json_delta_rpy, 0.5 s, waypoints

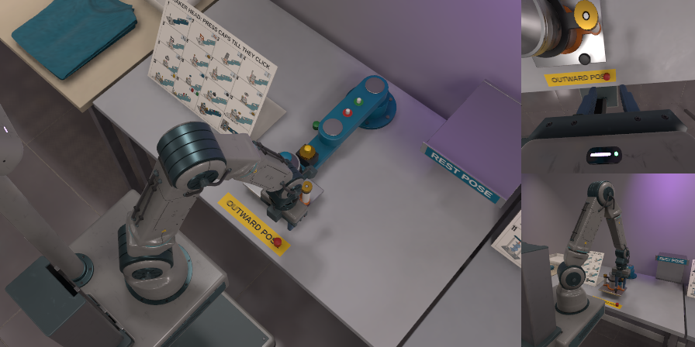R 367 -131 148, -1 -1 -100, 1 -100 1, 42. Base. Camera -85 -522 1555, 32 33 -89, 68 -73 -3

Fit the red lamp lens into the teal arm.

{"arm": {"position": {"x": -17.2, "y": 5.9, "z": -96.1}, "rotation": {"roll": 0.1, "pitch": 0.1, "yaw": 0.1}}, "base": {"forward": 0.1, "left": 0.0, "turn_left": 0.0}}
